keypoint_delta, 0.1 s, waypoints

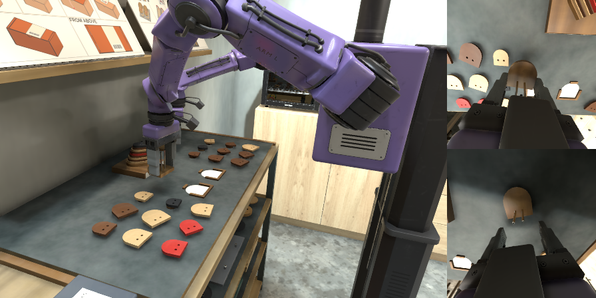R -160 386 1117, 0 100 0, -11 0 99, 71. L -151 349 767, -1 100 0, 47 0 88, 58. Base. Camera 443, 2 36 93, 100 -4 0

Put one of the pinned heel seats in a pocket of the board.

R501500500499500499499500499 L602481521491499499514500498 B500500500
